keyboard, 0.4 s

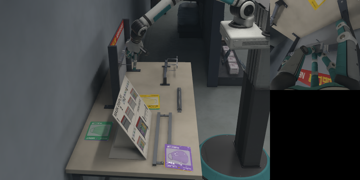R -55 742 1785, -21 86 46, -97 -25 3, 1, tips 0 -9 147, 89 -29 145, 6 6 147, -6 6 147, -89 -29 145. Base. Camera 1057, -2 48 88, 100 5 0

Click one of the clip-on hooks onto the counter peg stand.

> r16 s1 z4 thumb 0 -6 1 middle 4 6 1 ring -4 5 1
